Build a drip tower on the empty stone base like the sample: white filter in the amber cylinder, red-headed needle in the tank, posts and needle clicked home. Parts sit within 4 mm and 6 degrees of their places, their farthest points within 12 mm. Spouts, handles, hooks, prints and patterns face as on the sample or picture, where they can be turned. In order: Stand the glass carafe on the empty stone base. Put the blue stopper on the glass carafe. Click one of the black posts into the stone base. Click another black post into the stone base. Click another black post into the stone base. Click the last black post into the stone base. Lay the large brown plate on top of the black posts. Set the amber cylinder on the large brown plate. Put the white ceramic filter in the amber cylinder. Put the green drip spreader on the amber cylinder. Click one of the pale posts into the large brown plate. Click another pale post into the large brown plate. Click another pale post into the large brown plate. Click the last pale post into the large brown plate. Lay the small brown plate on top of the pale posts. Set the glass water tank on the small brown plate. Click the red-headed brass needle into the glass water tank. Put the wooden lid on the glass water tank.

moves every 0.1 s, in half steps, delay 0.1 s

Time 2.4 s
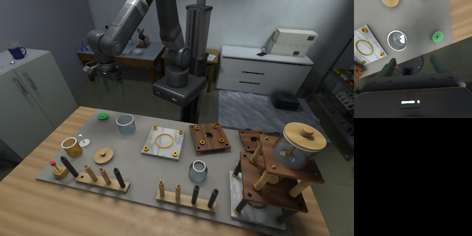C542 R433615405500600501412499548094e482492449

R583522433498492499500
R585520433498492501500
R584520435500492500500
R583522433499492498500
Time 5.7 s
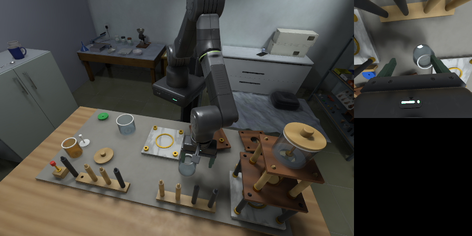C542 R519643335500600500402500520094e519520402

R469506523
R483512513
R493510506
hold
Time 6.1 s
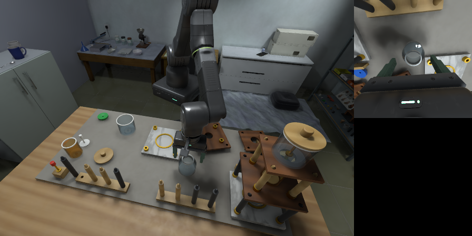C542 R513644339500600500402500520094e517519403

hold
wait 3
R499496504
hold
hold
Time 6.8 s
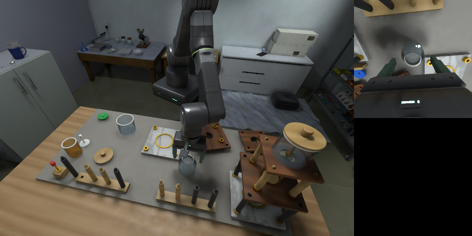C542 R513644339500600500402500521094e517519403

hold
R501506502
R502516501
R502532501
R501542502
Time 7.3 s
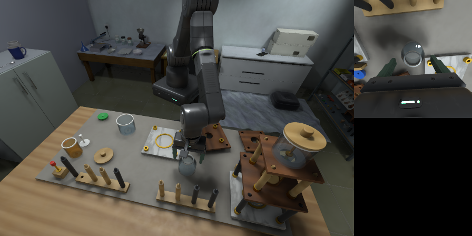C542 R513647339500600500402500521094e518521401

R499542502498500501500
R499538502
R501528502
R499518502
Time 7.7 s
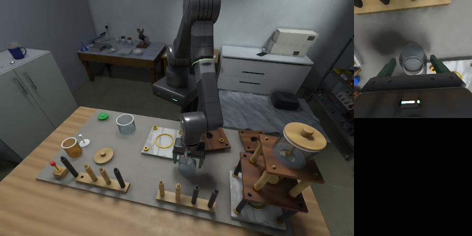C542 R513656339500600500402500521094e519526397

R499506502
hold
hold
R501498502500500500478
hold
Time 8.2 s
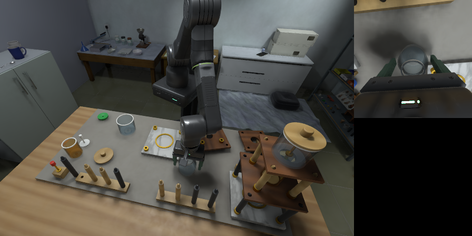C542 R513658339500600500402500521094e519526396

hold
hold
R499498502500500500495
hold
R499492502
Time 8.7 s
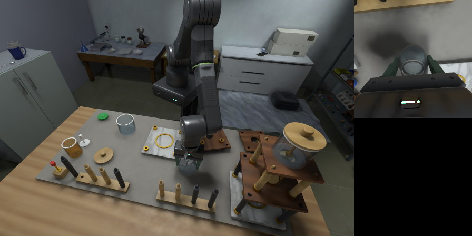C542 R513658339500600500402500520075e519526396

R499480502
R496462507
R492442515
R481436528
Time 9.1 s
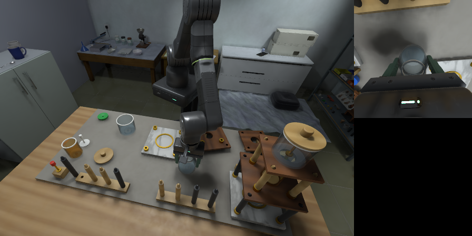C542 R512651340500600500402500520075e518521400

R469440544
R457456562
R447474579
R437492588
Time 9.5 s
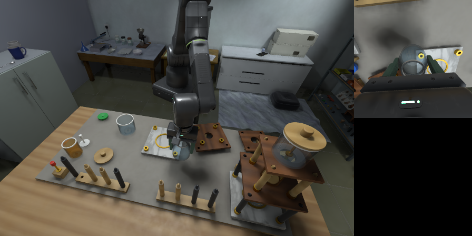C542 R505642350500600500402500520075e514513408

R436504590
R440516583
R449524572
R464526551
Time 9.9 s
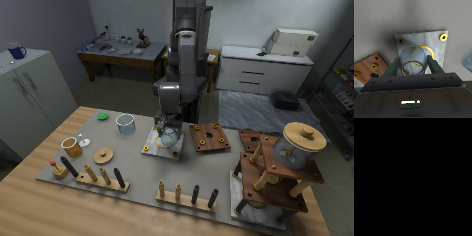C542 R491645369500600500402500521075e505507415

R481526530
R492520515
hold
hold
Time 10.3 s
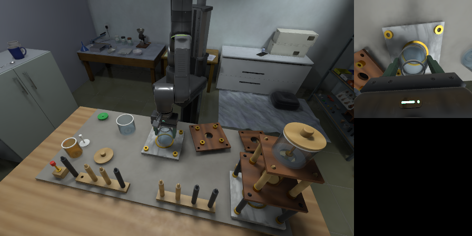C542 R488649373500600500402500521075e504508413

hold
R499496502
R495494505
R493494506
R493496506
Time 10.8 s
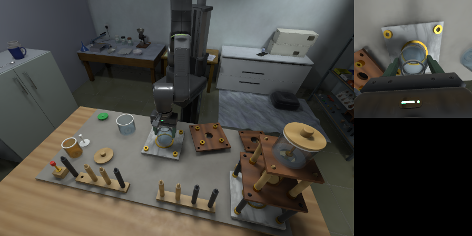C542 R488648374500600500402500521075e504508414

R495498505
hold
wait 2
R501504502
R501512502
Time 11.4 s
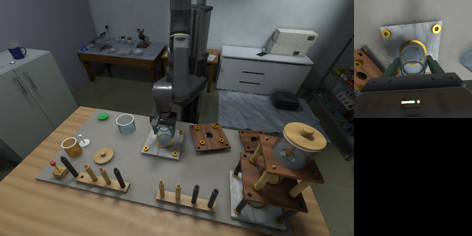C542 R487648374500600500402500521075e503508414

R499520502
R499522502
R499516502
R501508502
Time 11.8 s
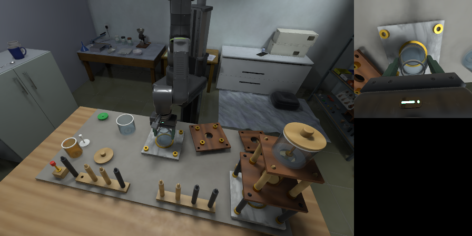C542 R487653374500600500402500521075e503510410

R501502502
hold
hold
R499500502500500500513
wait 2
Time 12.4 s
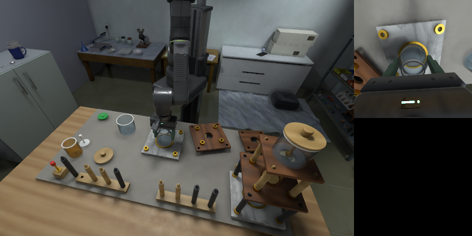C542 R487653374500600500402500520075e503511410

hold
hold
R501498502
R501492502
R501482502
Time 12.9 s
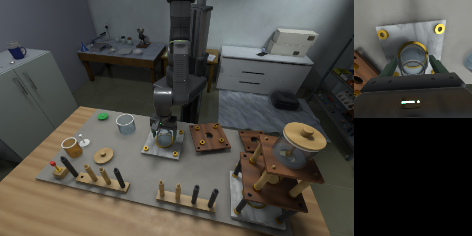C542 R487654374500600500402500521088e503511410

R502464501
R504446501
R514432498
R529426494
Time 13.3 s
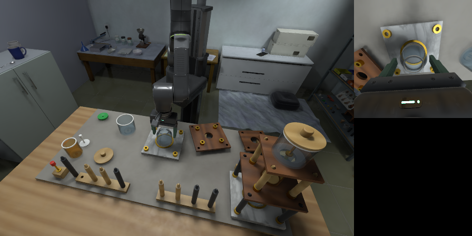C542 R488645374500600500402500521088e504504418

R548434487
R564450482
R579470478
R590490473
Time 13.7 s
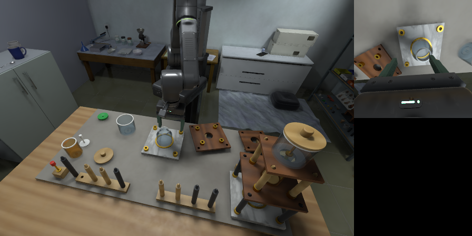C542 R499632371499600500402499521088e510500426

R596506471499500498500
R596518471
R596524471
R596526471
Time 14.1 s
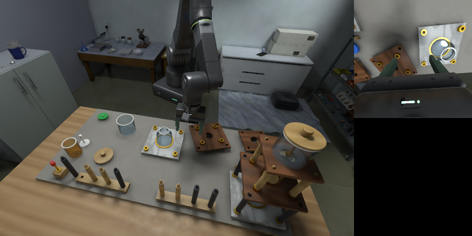C542 R520634364500600500402500521088e521504422

R594526474
R594526474
R594526472
R594526472
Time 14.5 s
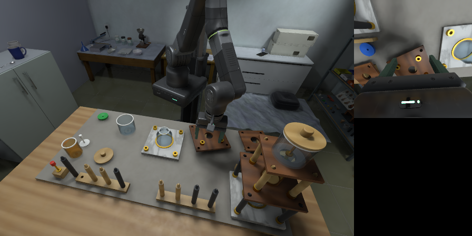C542 R538640359500600500402500521088e530510417

R594526472
R596526471
R594526474
R593526474
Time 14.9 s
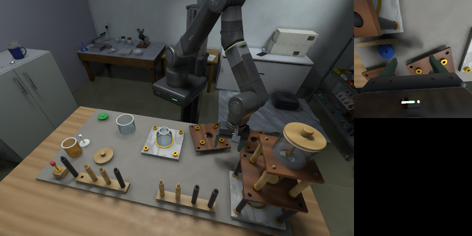C542 R561646351500600500402500521088e545521412

R584528475
R569532479
R546532487
R525526493
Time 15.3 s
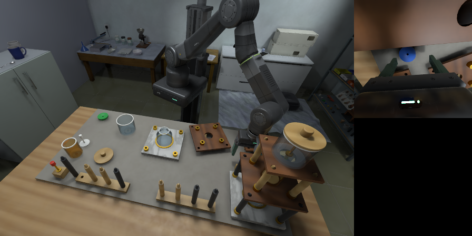C542 R578653346500600500402500521088e554531408

R510518497
hold
hold
hold
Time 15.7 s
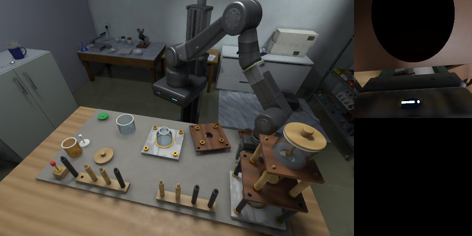C542 R581656346500600500402500521088e556533407

hold
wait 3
R496504501500500500486
R495512504
R495520504
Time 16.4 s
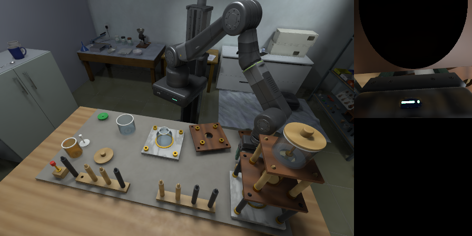C542 R580658346500600500402500521083e556533407

R497522503
R498520501
R498514501
hold
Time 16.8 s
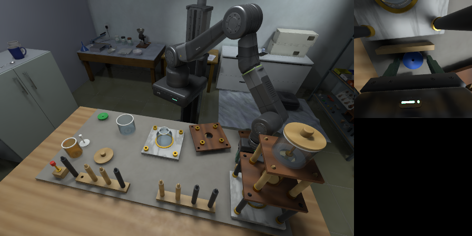C542 R580662346500600500402500521074e556536405

R499500502
hold
hold
R500498500500500500460
R500498500500500500460
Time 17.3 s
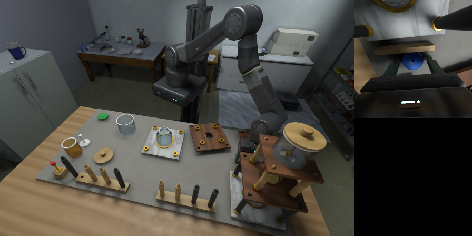C542 R580662346500600500402500521074e556536405

R499500502500500500460
R499500502500500500460
R499500502500500500490
R499500502500500500490
R499498502500500500490
R499488502
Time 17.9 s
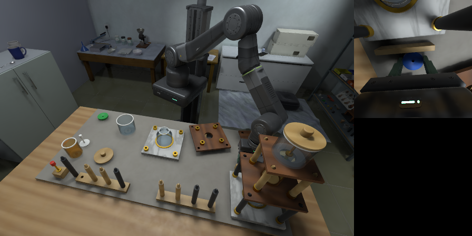C542 R580662346500600500402500521053e556536405

R496474501
R487456504
R474442509
R452438515
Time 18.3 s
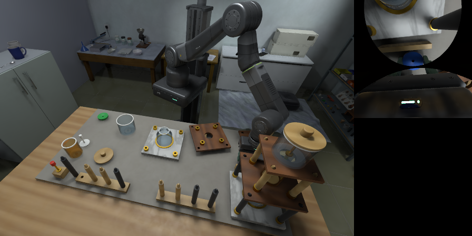C542 R578656346500600500402500521053e553530408

R434442522
R418450527
R408460527
R402470529
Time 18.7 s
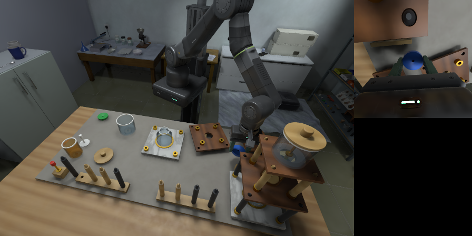C542 R563644351500600500402500521053e542518413

R401478531
R401482531
R401484531
R401484531
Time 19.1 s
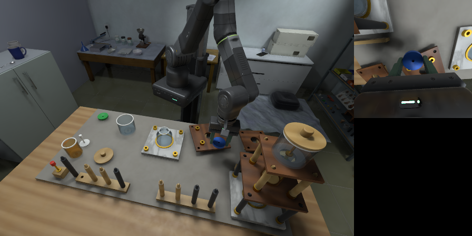C542 R544640357500600500402500521053e533511416

R401484531
R401484531
R401484531
R399484532
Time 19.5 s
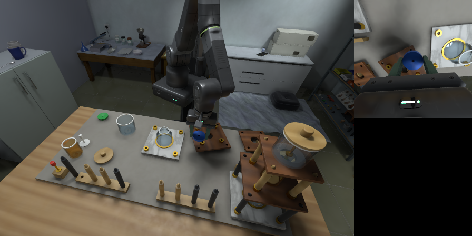C542 R523637363500600500402500520053e522505420

R401484531
R403484531
R405486530
R418494527
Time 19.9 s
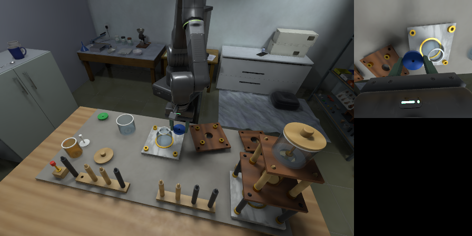C542 R499634370501600500402501521053e508500425

R436504522
R460512513
R479516508
R493512504
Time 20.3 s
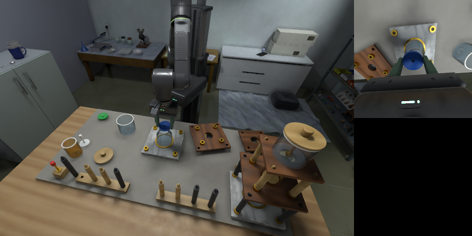C542 R487635374500600500402500520053e503501424

hold
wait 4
R501498502
hold
hold
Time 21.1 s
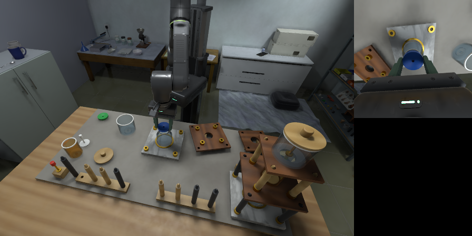C542 R487636374500600500402500521053e503501424

R501500502
R501504502
R501508502
R501510502
R501510502
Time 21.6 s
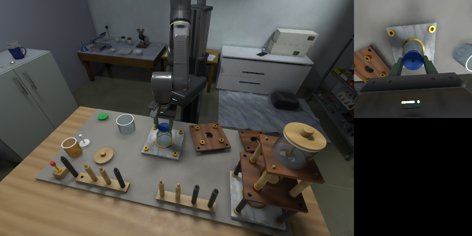C542 R487638374500600500402500521053e503502422

R499510502
R499510502
R499510502
R501512502
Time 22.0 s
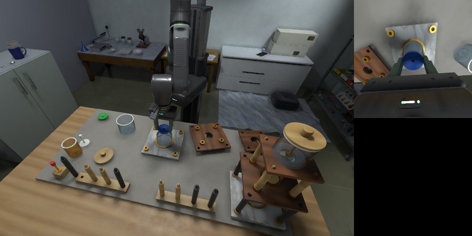C542 R487640374500600500402500521053e503503421

R501514502
R501516502
R501518502
R501522502
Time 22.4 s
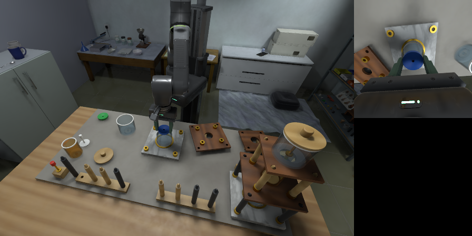C542 R487641374500600500402500521053e503503420

R501528502
R499532502
R500500500
hold
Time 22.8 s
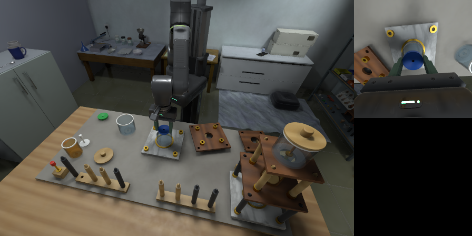C542 R487641374500600500402500521053e503503420

hold
hold
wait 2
R499500504
hold
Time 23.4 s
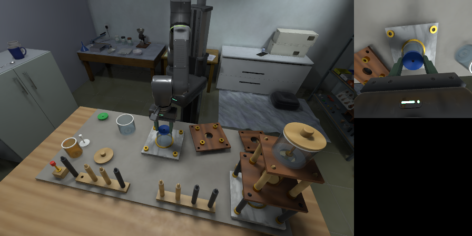C542 R487641374500600500402500521053e503503420

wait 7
R501498502500500500514
hold
hold
hold
hold
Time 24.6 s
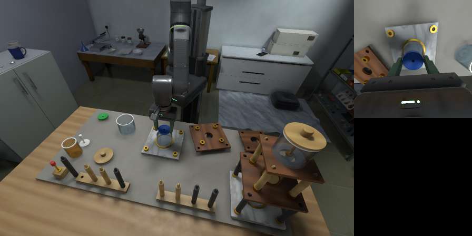C542 R487641374500600500402500521067e503503420

hold
R499494502
R499484502
R489470499
R472460487
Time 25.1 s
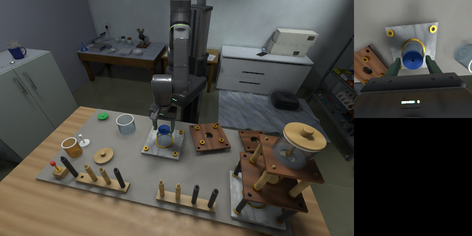C542 R487639374500600500402500520067e503502423

R450458476
R426466464
R409476457
R402482452
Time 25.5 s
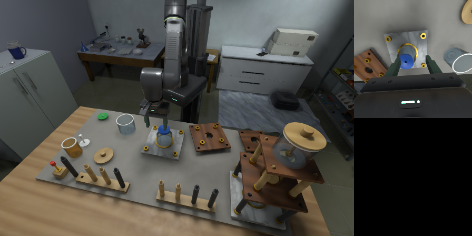C542 R475631368500600500402500521067e495502423

R399486451
R399486451
R402488452
R402486452
